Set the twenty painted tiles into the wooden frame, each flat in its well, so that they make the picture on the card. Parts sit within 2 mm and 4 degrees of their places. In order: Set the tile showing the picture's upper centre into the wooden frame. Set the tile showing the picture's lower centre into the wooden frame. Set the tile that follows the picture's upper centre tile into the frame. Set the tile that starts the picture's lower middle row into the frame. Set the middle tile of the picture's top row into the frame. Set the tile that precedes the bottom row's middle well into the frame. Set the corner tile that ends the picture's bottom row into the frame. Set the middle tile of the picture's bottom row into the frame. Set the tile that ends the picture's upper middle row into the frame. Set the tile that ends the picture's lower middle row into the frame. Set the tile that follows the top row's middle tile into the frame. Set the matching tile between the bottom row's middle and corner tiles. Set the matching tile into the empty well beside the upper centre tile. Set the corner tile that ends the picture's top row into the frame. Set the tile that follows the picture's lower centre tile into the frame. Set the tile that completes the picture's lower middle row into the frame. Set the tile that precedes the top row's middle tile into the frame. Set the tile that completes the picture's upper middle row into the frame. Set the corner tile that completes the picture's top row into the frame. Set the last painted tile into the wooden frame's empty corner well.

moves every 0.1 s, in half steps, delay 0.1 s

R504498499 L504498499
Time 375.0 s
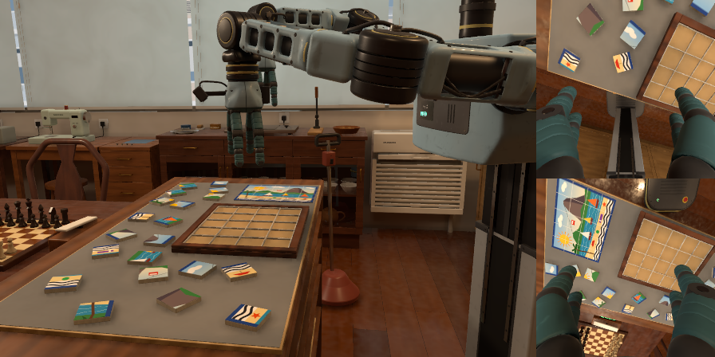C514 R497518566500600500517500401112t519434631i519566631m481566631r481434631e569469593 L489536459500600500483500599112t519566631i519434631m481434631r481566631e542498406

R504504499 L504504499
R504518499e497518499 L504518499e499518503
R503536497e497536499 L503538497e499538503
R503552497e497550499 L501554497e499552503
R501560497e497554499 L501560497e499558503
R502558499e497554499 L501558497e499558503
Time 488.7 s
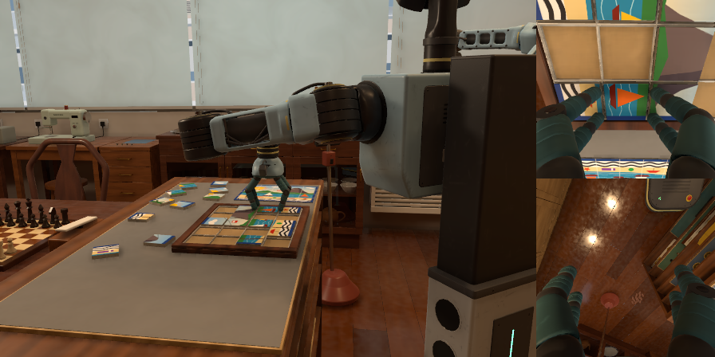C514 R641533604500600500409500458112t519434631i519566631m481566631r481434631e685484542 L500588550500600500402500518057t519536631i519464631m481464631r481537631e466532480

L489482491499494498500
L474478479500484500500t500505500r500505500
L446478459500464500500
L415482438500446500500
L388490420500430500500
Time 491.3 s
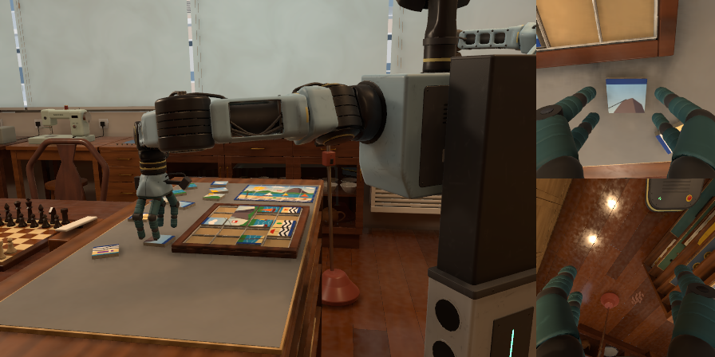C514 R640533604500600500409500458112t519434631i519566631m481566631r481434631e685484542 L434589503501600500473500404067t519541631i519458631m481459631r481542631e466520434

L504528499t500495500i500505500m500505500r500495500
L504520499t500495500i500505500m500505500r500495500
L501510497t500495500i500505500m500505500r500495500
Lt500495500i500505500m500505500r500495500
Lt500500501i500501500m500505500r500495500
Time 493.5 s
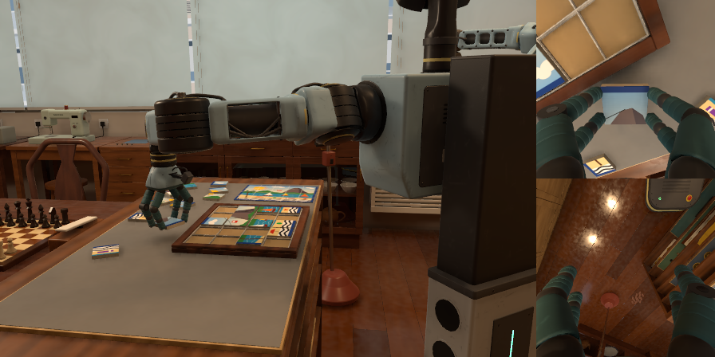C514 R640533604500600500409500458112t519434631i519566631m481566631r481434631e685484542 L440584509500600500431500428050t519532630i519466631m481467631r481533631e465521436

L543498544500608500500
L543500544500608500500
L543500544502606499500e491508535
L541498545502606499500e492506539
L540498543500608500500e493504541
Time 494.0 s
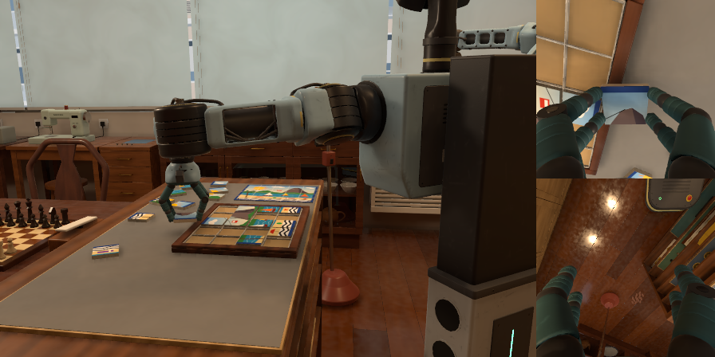C514 R640533604500600500409500458112t519434631i519566631m481566631r481434631e685484542 L448584519500600500400500500050t519532630i519466631m481467631r481533631e463523443

L540498543500608500500
L542500543500608500500
L541498545502608499500
L541498545502608499500
L541498545502608499500
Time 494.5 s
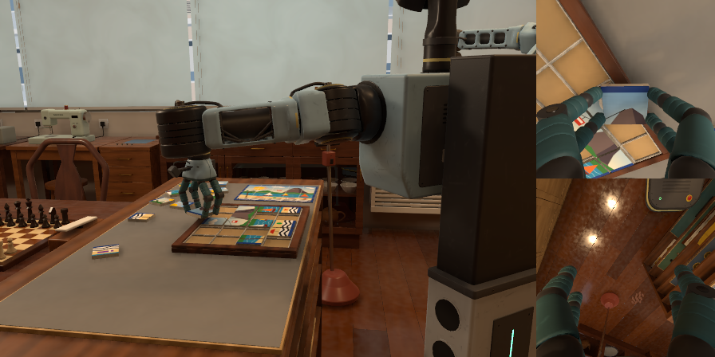C514 R640533604500600500409500458112t519434631i519566631m481566631r481434631e685484542 L457584529500600500431500572050t519532630i519466631m481467631r481533631e462525452

L542500543500606500500
L540500543500602500500
L536500538500590500500
L529500530502574499500
L519500519502550499500
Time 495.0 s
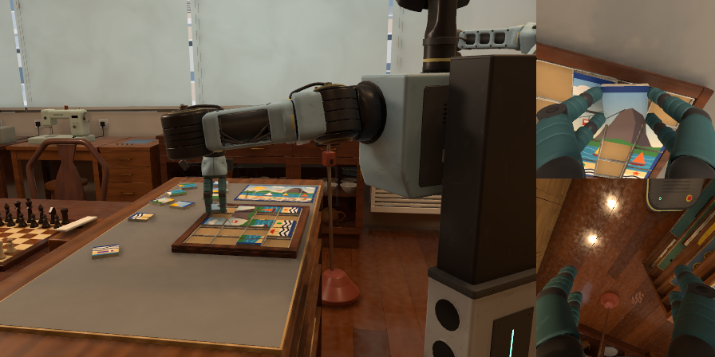C514 R640533604500600500409500458112t519434631i519566631m481566631r481434631e685484542 L465585539500600499499501600050t519532630i519466631m481467631r481533631e462527461

L511500509502528499500
L505500502500512500500
hold
L499500498500502500500
hold
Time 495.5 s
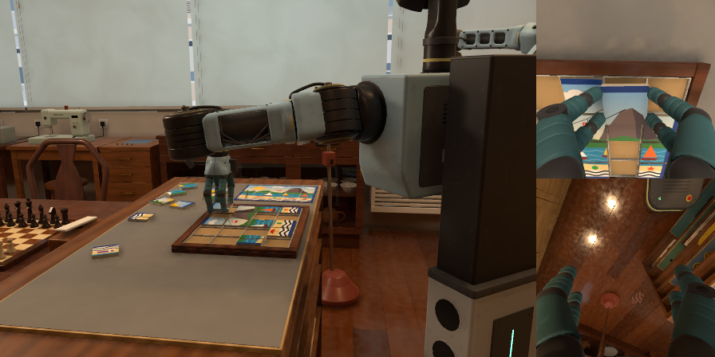C514 R640533604500600500409500458112t519434631i519566631m481566631r481434631e685484542 L467585541500600500517500599050t519532630i519466631m481467631r481533631e462528464

hold
L501498497
hold
L501504497500502500500
L501510497500504500500
L501514497
L501514497500504500500
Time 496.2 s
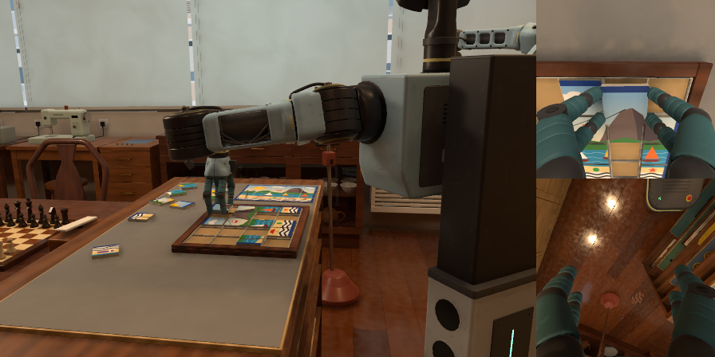C514 R640533604500600500409500458112t519434631i519566631m481566631r481434631e685484542 L467586541500600500519500598050t519532630i519466631m481467631r481533631e462528464

L499512498
L499508498
hold
L501500497
hold
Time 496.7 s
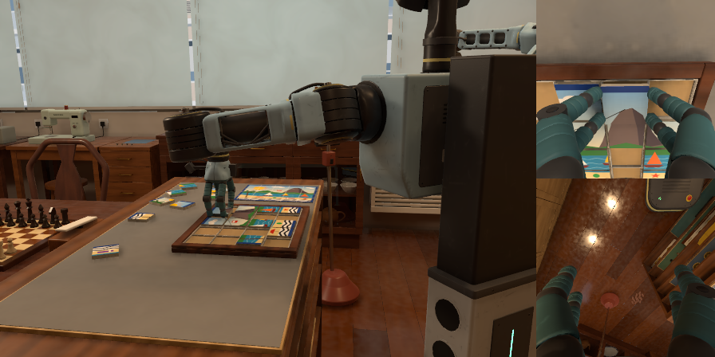C514 R640533604500600500409500458112t519434631i519566631m481566631r481434631e685484542 L467588541500600500520500598050t519532630i519466631m481467631r481533631e462529464

hold
Lt500491499i500516497m500516497r500485498
Lt500497500i500505500m500506500r500495500
Lt500501500i500499500m500499500r500501500
Lt500503500i500497500m500497500r500503500
Lm500497500
Li500498500
Lt500501500i500499500m500499500
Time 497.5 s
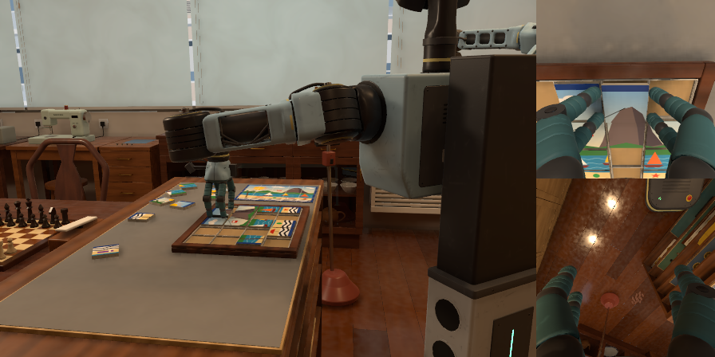C514 R640533604500600500409500458112t519434631i519566631m481566631r481434631e685484542 L467588540500600500520500598056t519535631i519463631m481464631r481536631e462529464

Lt500501500
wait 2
L499496498t500510500i500491500m500491500r500509500
L499490496503500501500
L490482489503498501500i500493500r500508500
L477478476503496501500
L450480454500488500500
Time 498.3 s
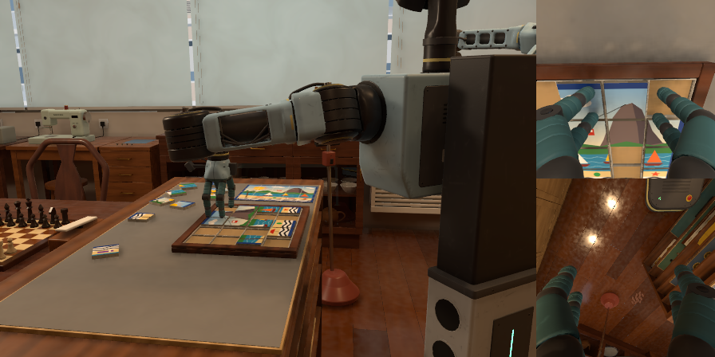C514 R640533604500600500409500458112t519434631i519566631m481566631r481434631e685484542 L467587540500600500520500598074t519545631i519455631m481456631r481544631e462528463

L423484431500482500500
L398490408500476500500
L383494394500474500500
L374496387500472500500
L373500383498472501500
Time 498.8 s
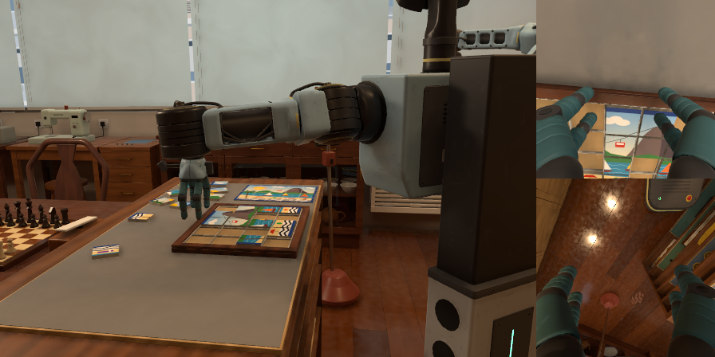C514 R640533604500600500409500458112t519434631i519566631m481566631r481434631e685484542 L450584525500600501507499600075t519546631i519455631m481455631r481546631e462525449

L373500383498470501500
L374502385498470501500
L375504389500472500500
L383506394501474502500
L402508411499478503500
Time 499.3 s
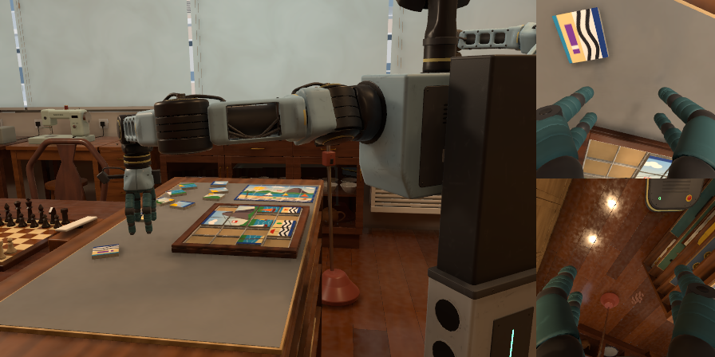C514 R640533604500600500409500458112t519434631i519566631m481566631r481434631e685484542 L422584501501600501485500599075t519546631i519455631m481454631r481546631e465521437

L426506432499482503500
L456506458
L480504479499494503500
hold
L499500498
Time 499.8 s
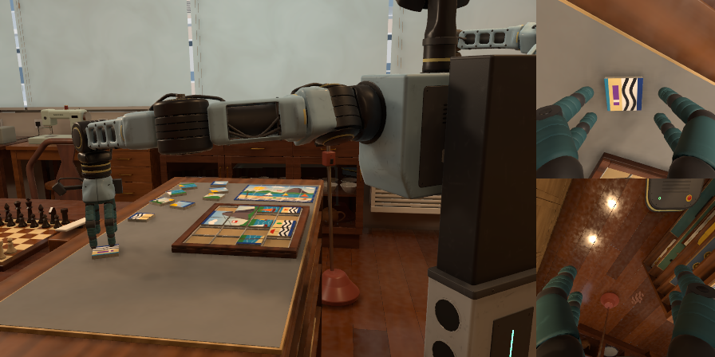C514 R640533604500600500409500458112t519434631i519566631m481566631r481434631e685484542 L407586487500600501473499596075t519546631i519455631m481454631r481546631e465521437

hold
hold
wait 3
L504498501
hold
hold
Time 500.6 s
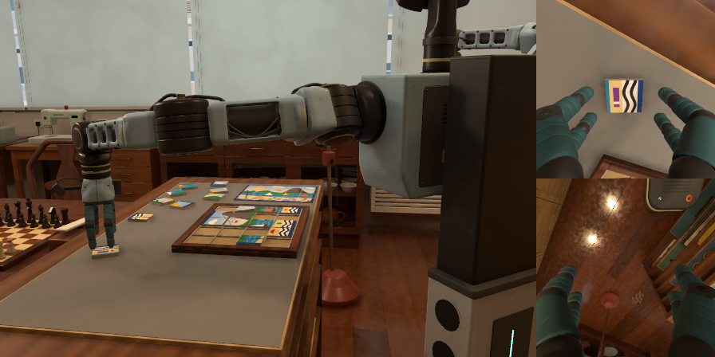C514 R640533604500600500409500458112t519434631i519566631m481566631r481434631e685484542 L407586487500600500473500596075t519546631i519455631m481454631r481546631e465521437

hold
L503510497t500494500i500505500m500505500r500495500
L505524496499498498500
L506532498499496498500t500494500i500505500m500505500r500495500
L506534498t500494500i500505500m500505500r500495500
L504528499t500495500i500505500m500505500r500495500
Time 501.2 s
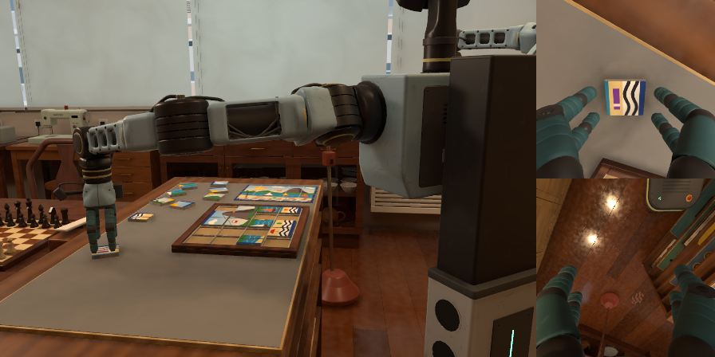C514 R640533604500600500409500458112t519434631i519566631m481566631r481434631e685484542 L407589487500600500472500596066t519541631i519459631m481459631r481542631e465522438

L503520497t500495500i500505500m500505500r500495500
Lt500495500i500505500m500505500r500495500
Lt500495500i500505500m500505500r500495500
L502500499t500499500i500505500m500505500r500495500
Lt500501500i500499500m500501500
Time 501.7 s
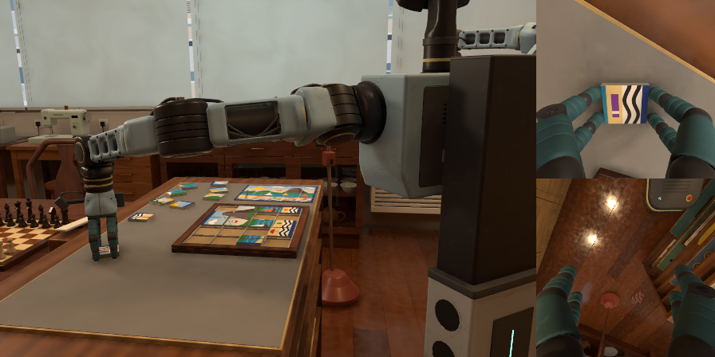C514 R640533604500600500409500458112t519434631i519566631m481566631r481434631e685484542 L408593487500600500471500596054t519534631i519464631m481465631r481536631e464522438

Li500499500m500499500r500495500
Lt500496500i500505500m500505500
Lt500491499i500514498m500514498r500487498
Lt500486498i500521496m500521496r500480496
Lt500486497i500522495m500521495r500478495
hold
L501494497
L501486497
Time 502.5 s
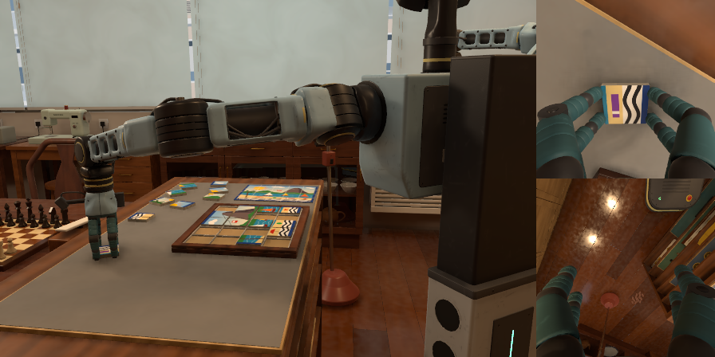C514 R640533604500600500409500458112t519434631i519566631m481566631r481434631e685484542 L408593487500600500471500596050t519533631i519466631m481467631r481534631e464522438

L509472501500504500500r500480496
L522460507500510500500
L549454519500524500500
L582458535502544499500
L614470548500564500500
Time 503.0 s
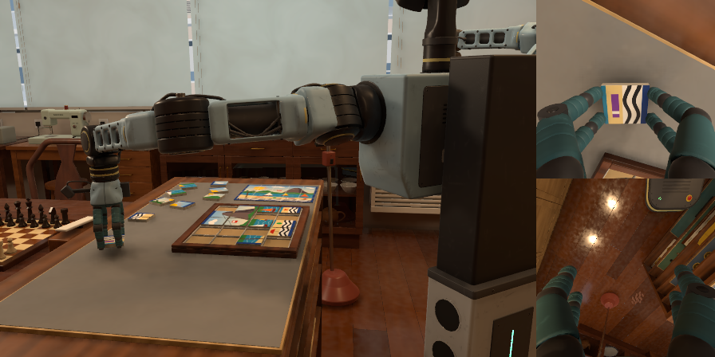C514 R640533604500600500409500458112t519434631i519566631m481566631r481434631e685484542 L412587489500600500480500598050t519533631i519466631m481467631r481533631e465521436

L641482559500578500500
L656492567500586500500
L664496570501592497500
L666500570501592497500
L668500569501594497500
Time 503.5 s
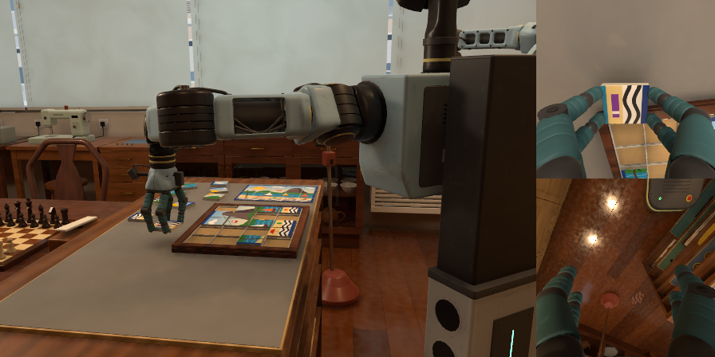C514 R640533604500600500409500458112t519434631i519566631m481566631r481434631e685484542 L443584503499600500538501592050t519533631i519466631m481467631r481533631e467518431

L668500569501592497500
L666500570501592497500
L666500570499592498500
L666498570499594498500e481548604
L663500569499592498500e487544623
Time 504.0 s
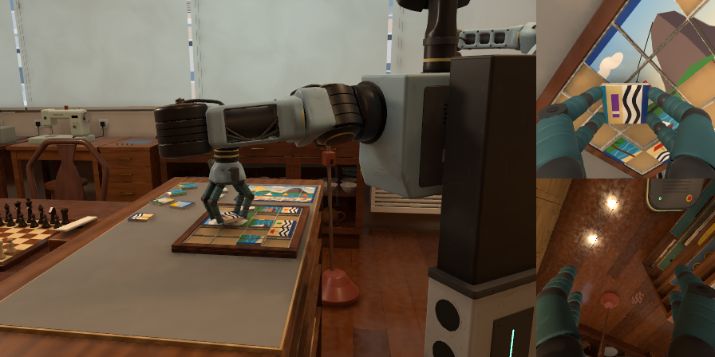C514 R640533604500600500409500458112t519434631i519566631m481566631r481434631e685484542 L478584518499600500588501547050t519532631i519466631m481467631r481533631e464523441

L659500568501588497500e499544633
L641500559501578497500e510542628
L614500548501564497500e516532607
L578500530501544497500
L543500515502526499500
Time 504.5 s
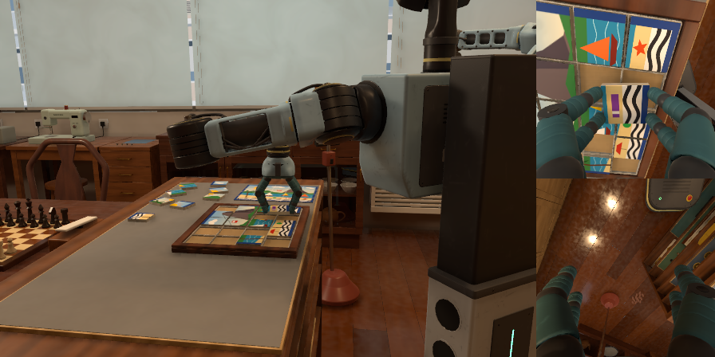C514 R641533604500600500409500458112t519434631i519566631m481566631r481434631e685484542 L508584531499600500600501490050t519532631i519466631m481467631r481533631e463533467

L519500506
hold
L502500499499500498500
hold
L499498498
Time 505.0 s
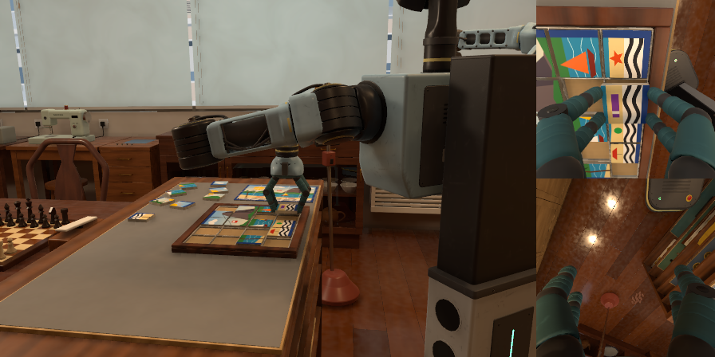C514 R641533604500600500409500458112t519434631i519566631m481566631r481434631e685484542 L512585533500600500598500482050t519532631i519466631m481467631r481533631e465534473

hold
L499500496
L498506494
L500512494500502500500
L500516494501504502500
L500518494
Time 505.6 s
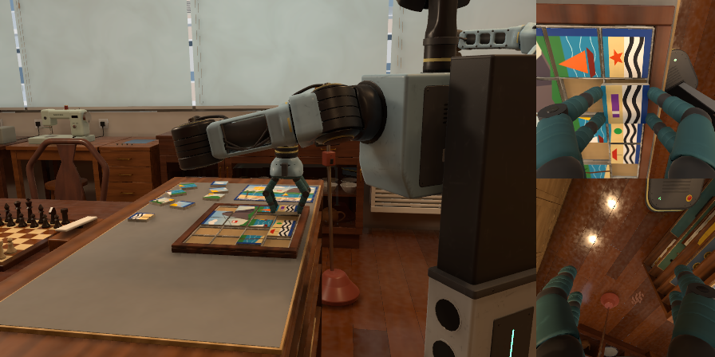C514 R641533604500600500409500458112t519434631i519566631m481566631r481434631e685484542 L512586533500600500598500482050t519532631i519466631m481467631r481533631e465534472

L498516494
L499512496
hold
hold
hold
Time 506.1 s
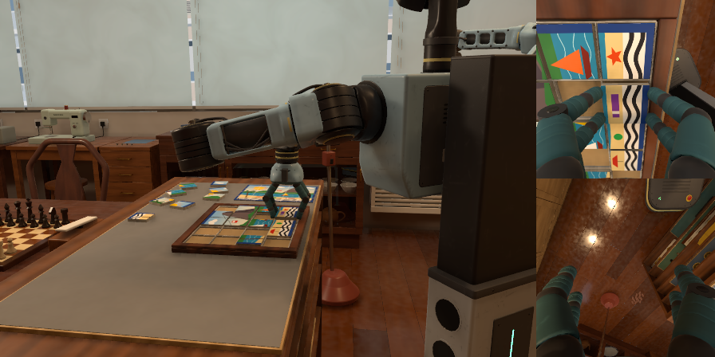C514 R641533604500600500409500458112t519434631i519566631m481566631r481434631e685484542 L512589532499600500598501481050t519532631i519466631m481467631r481533631e465535472

Lt500491498i500515497m500515497r500486497
Lt500497500i500504500m500504500r500496500
Lt500501500i500499500m500499500r500501500
Lt500503500i500497500m500497500r500503500
Lr500503500
hold
Lm500499500
hold
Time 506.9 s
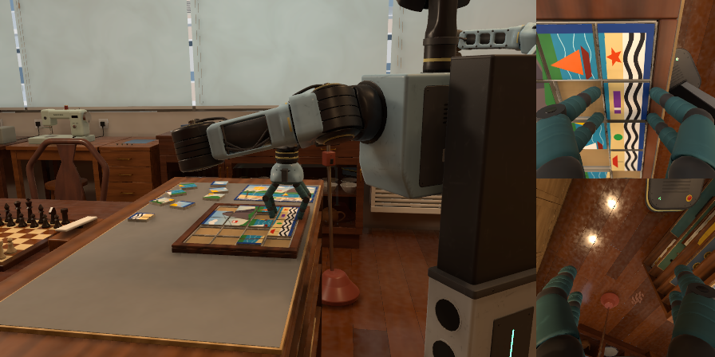C514 R641533604500600500409500458112t519434631i519566631m481566631r481434631e685484542 L512589532499600500598501481057t519536630i519463631m481463631r481537631e465535472

Lr500501500
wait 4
L499500496
L496500495
hold
L499500496
hold
hold
hold
L499488498t500510500i500491500m500491500r500510500
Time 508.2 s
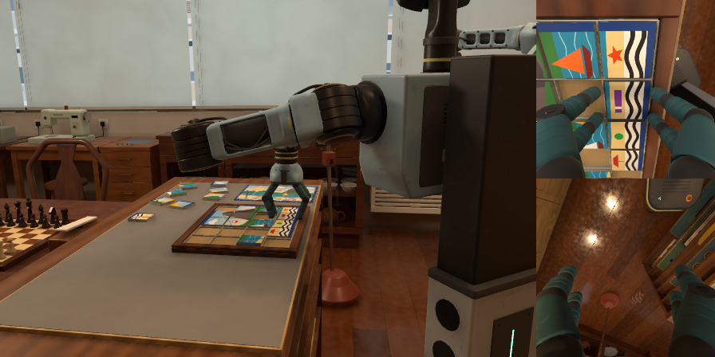C514 R641533604500600500409500458112t519434631i519566631m481566631r481434631e685484542 L511589532499600500598501481057t519536630i519463631m481463631r481537631e465535471

L500472500499500498500r500512500
L494452506m500492500r500509500
L489436517r500503500
L474426536
L463422557r500499500
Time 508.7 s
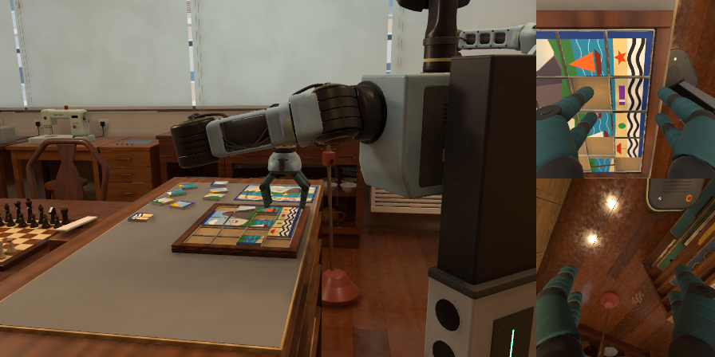C514 R641533604500600500409500458112t519434631i519566631m481566631r481434631e685484542 L510580534500600500598500481075t519545631i519454631m481455631r481547631e464533472

L450422576
L443422587
L440422590
L443424587e518448557
L453434573503500501500e516446547
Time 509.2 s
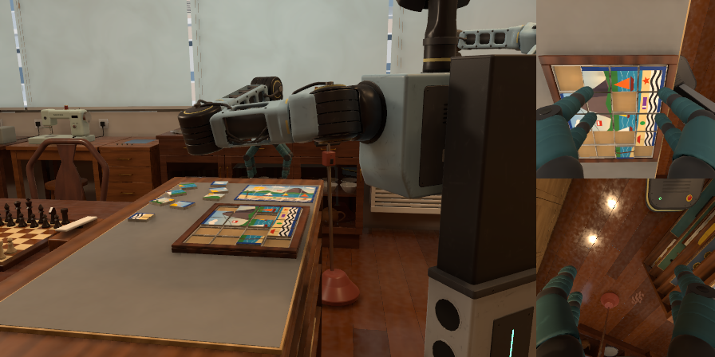C514 R641533604500600500409500458112t519434631i519566631m481566631r481434631e685484542 L499564551501600499598499481075t519546630i519454631m481454631r481546631e467527483

L462446555e515452537
L476464534e512468523
L486480515e506476511
L495492504
hold
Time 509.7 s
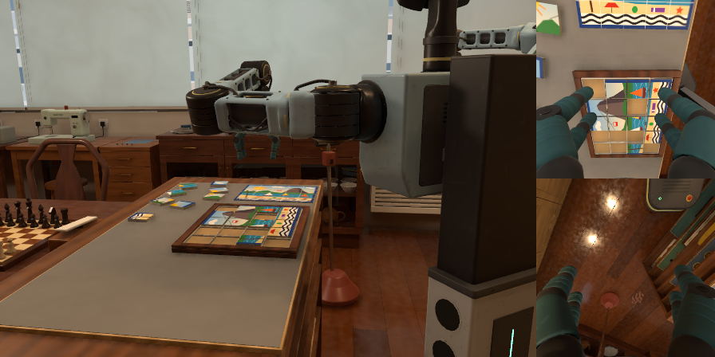C514 R641533604500600500409500457112t519434631i519566631m481566631r481434631e686484542 L493555561501600500598499481075t519546630i519454631m481454631r481546631e469518490

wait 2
B500500501
B500498505
B500496510
B500494516
B499493521
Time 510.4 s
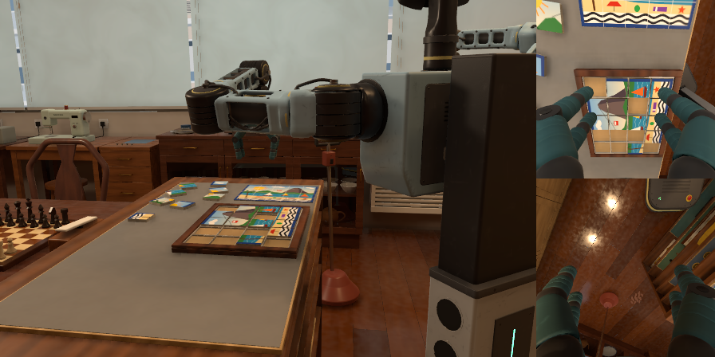C514 R639533605500600500410500456112t519434631i519566631m481566631r481434631e685484544 L492554560500600500598500482075t519546630i519454631m481454631r481546631e470518489

B499491526
B499489531
B500487536
B500485541
B500483545
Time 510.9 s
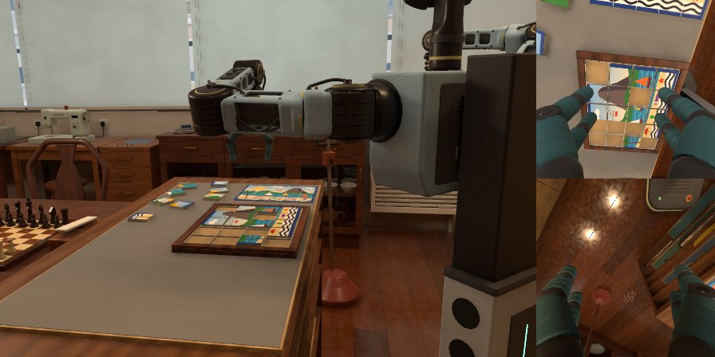C514 R629533611500600500415500447112t519434631i519566631m481566631r481434631e682484555 L487554551500600500600500493075t519546630i519454631m481454631r481546631e473518478

B499482550
B499481554
B500479559
B500477562
B500476566
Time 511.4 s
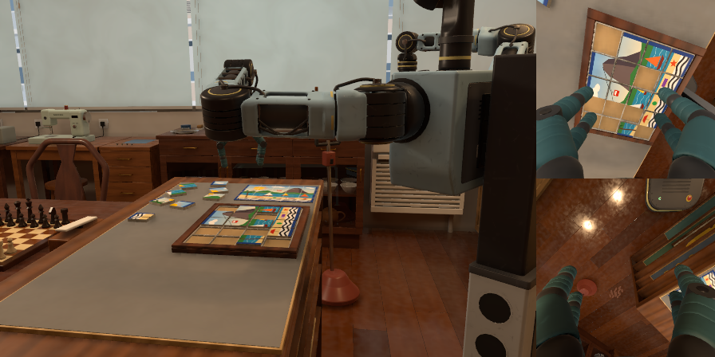C514 R610533620500600500427500432112t519434631i519566631m481566631r481434631e672484575 L482554534500600500599500512075t519546630i519454631m481454631r481546631e482518459

B500475569
B500474573
B500473575
B500473578
B500472580
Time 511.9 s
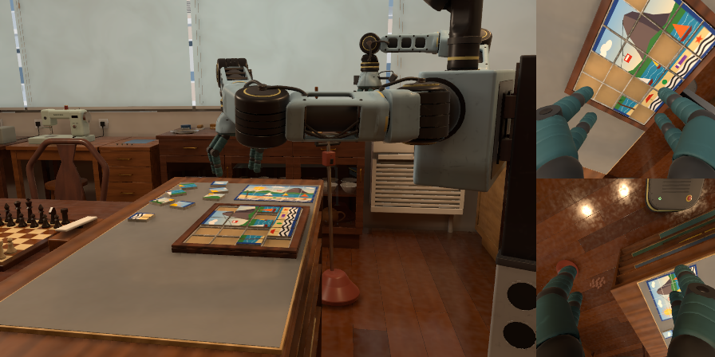C514 R581533627500600500447500415112t519434631i519566631m481566631r481434631e653483600 L480554510500600500593500538075t519546630i519454631m481454631r481546631e500518438

B500471582
B500470583
B500469585
B500469586
B500469587
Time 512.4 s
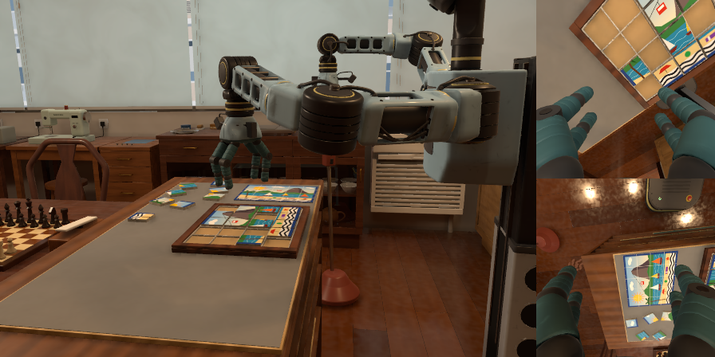C514 R546533624500600500476500403112t519434631i519566631m481566631r481434631e623483620 L487554482500600500577500564075t519546630i519454631m481454631r481546631e527518419

B500469587
B500469587
B500469586
B500469585
B500469585
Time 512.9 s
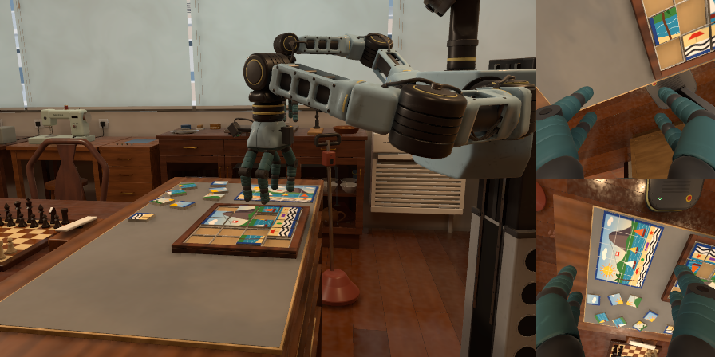C514 R513533609500600500509500400112t519434631i519566631m481566631r481434631e586483630 L502554456500600500552500586075t519546630i519454631m481454631r481546631e561518409

B500470584
B501471582
B501472579
B500472577
B499473575
